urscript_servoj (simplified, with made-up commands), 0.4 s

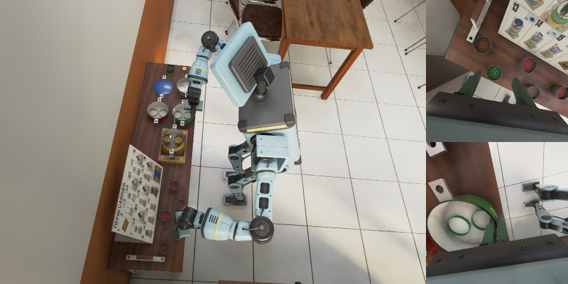R joints 114 39 -121 117 75 -62 -9, 400 -181 32, 0 0 -100, -100 0 0, 4. L joints 110 91 -100 106 78 -64 -147, 428 550 125, 25 7 -97, 26 -97 0, 67. Torso joints 431. Base. Camera 383 841 1586, -7 -47 -88, -99 -4 10
right: servoj([1.9913, 0.6858, -2.1171, 2.0361, 1.3084, -1.0843, -0.1590])
right: rq_move(246)
left: servoj([1.9245, 1.5887, -1.7441, 1.8449, 1.3630, -1.1186, -2.5662])
left: rq_move(100)
set_torso([0.431])
set_base([0.000, 0.000, 0.0000])

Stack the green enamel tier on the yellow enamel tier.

right: servoj([2.1268, 0.7266, -2.0849, 2.1217, 1.4279, -1.1534, -0.1745])
right: rq_move(255)
left: servoj([1.9275, 1.5913, -1.7412, 1.8475, 1.3637, -1.1220, -2.5668])
set_torso([0.430])
set_base([0.000, 0.000, 0.0001])
